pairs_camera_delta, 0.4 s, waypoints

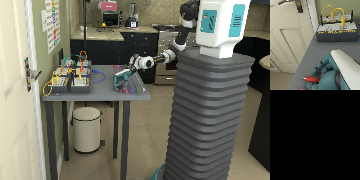R -83 -6 1385, 3 89 -45, -99 -2 -11, 10, tips 16 29 124, 15 64 125, 6 43 72, -10 40 63, -22 40 57. Base. Camera 1338, 6 -94 -34

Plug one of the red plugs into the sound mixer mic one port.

position x=+1 y=-7 z=-2 grip=-1 thumb thumb_x=+0 thumb_y=+0 thumb_z=+0 index index_x=+0 index_y=+0 index_z=+0 middle middle_x=+0 middle_y=+0 middle_z=+2 ring ring_x=+0 ring_y=+0 ring_z=+3 little little_x=+1 little_y=-1 little_z=+2
